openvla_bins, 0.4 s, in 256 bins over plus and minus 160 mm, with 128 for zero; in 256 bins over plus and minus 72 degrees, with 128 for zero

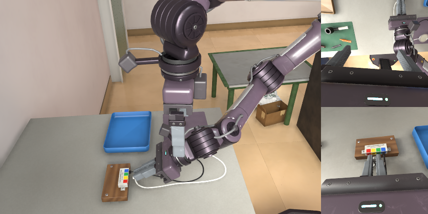R -61 187 796, -83 46 31, -1 -56 83, 7. L 40 41 545, 6 82 57, 14 -57 81, 110. Camera 643, -6 -82 -57

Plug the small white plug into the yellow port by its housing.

121 131 130 128 128 128 1 128 128 128 128 128 128 255
